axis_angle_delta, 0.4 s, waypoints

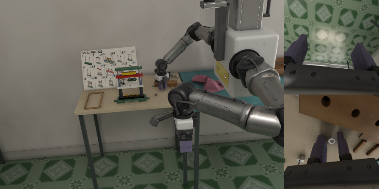R 333 -591 778, 0 0 -100, -86 -51 1, 25. L 340 420 1049, 0 0 -100, 0 -100 0, 94. Base. Camera 457 1200 1628, 1 -89 -45, -100 2 -8

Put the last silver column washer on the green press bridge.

right position: 0.0 0.1 -0.8; rotation: -0.35 -0.91 0.24 0.1
left position: 0.0 0.0 0.0
base: 0.0 0.0 0.0
